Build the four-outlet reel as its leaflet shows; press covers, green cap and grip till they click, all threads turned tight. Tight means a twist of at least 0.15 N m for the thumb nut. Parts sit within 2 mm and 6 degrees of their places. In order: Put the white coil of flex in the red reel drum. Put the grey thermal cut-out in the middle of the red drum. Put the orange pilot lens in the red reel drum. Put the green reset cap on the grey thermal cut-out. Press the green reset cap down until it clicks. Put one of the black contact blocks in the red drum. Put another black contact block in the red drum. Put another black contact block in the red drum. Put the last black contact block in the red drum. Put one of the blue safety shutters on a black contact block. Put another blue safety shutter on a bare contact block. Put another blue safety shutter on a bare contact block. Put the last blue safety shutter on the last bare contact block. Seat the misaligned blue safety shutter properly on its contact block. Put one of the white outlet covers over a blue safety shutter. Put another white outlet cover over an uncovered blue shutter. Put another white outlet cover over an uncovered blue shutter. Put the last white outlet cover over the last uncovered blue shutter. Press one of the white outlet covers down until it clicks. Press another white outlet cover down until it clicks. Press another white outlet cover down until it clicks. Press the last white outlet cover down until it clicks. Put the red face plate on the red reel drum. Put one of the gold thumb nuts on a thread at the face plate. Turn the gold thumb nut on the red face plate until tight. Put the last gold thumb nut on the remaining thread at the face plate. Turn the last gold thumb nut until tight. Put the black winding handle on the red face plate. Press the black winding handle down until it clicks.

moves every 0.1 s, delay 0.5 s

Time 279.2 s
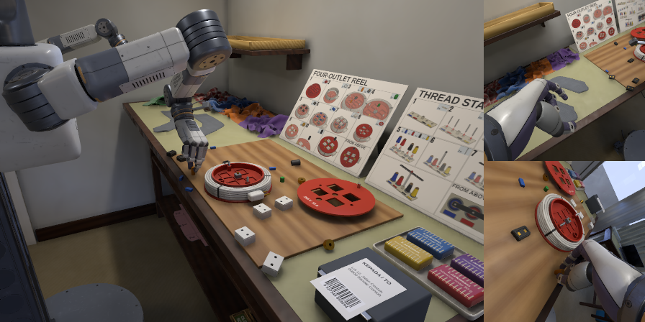C523 R466599469484598486567500425002t515533624i516556625m506544573r490540565l479539559e482509430 L402550578510593464405498468027t515486624i521423625m506466576r491468567l480466561e297530573

R522470476m500500497l500500498e500481461
R534483463500500500500m500500497r500501497l500501498
R540493457
R538502457m500500497l500501498
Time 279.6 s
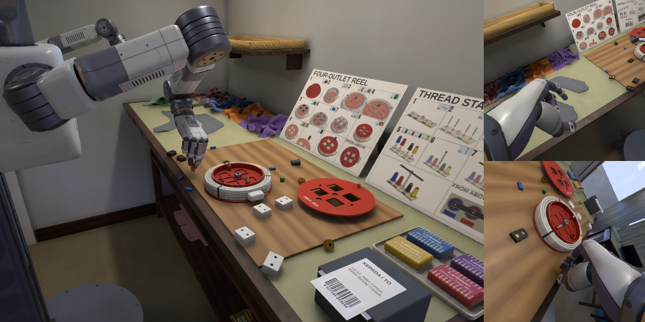C523 R467592469484598486567500425001t515534624i516556625m506544570r490540561l479539556e481504427 L402550578510593464405498468027t515486624i521423625m506466576r491468567l480466561e297530573

R535508461r499501498
R526514471
R514519485
R504518496m500501499r500502499l500501500
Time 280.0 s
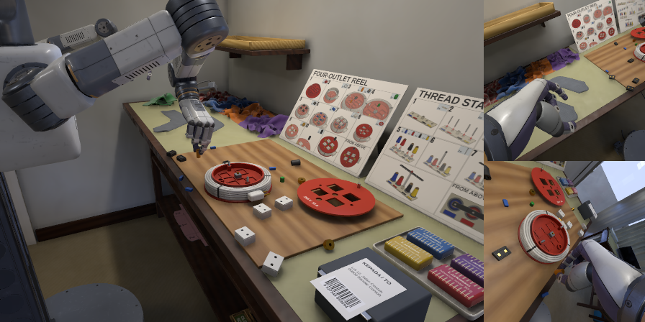C523 R476582459484598487566500425002t515534624i516556625m506544566r491540558l479540553e481500409 L402550578510593464405498468027t515486624i521423625m506466576r491468567l480466561e297530573

R500511500
hold
R500500500
Re499497502
